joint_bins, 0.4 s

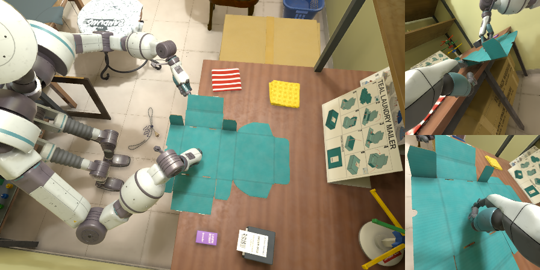R joints 67 29 -30 109 49 -92 -3, 708 -113 787, -11 -10 -99, 70 70 -15, 0, tips 44 96 117, 40 136 150, 8 50 80. L joints 28 49 2 117 80 -54 -33, 628 301 768, 25 -27 -93, -64 68 -37, 0, tips 44 -96 117, 36 -169 129, 8 -50 80. Torso joints 352. Base. Camera 849 -447 1881, -8 41 -91, 99 12 -3

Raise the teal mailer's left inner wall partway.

129 128 128 128 128 127 128 0 128 128 128 128 128 128 128 128 128 190 133 89 125 129 85 147 0 128 128 128 129 123 122 128 128 128 127 128 128 128
